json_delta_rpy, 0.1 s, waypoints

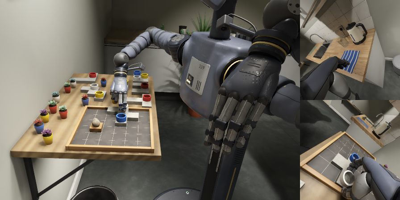R 333 -254 906, 1 4 -100, 31 95 4, 52, tips 16 13 124, 24 80 125, 7 79 125, -10 42 59, -22 40 53. L 316 412 1190, 0 0 -100, -90 -44 0, 96, tips 15 12 123, 21 -106 124, 4 -106 125, -13 -107 122, -28 -104 102. Camera 591 691 1410, -35 -83 -43, -93 36 6

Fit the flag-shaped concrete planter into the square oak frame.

{"right": {"position": {"x": 0.1, "y": -0.6, "z": 0.4}, "rotation": {"roll": 0.4, "pitch": -0.1, "yaw": 0.3}, "thumb": {"thumb_x": -0.7, "thumb_y": 0.0, "thumb_z": 0.4}, "index": {"index_x": 0.0, "index_y": 0.6, "index_z": -0.1}, "middle": {"middle_x": 0.0, "middle_y": 0.7, "middle_z": -0.1}, "ring": {"ring_x": 0.4, "ring_y": -1.1, "ring_z": 4.2}, "little": {"little_x": 0.7, "little_y": -1.0, "little_z": 3.2}}, "left": {"position": {"x": -0.1, "y": 0.2, "z": 0.3}}}
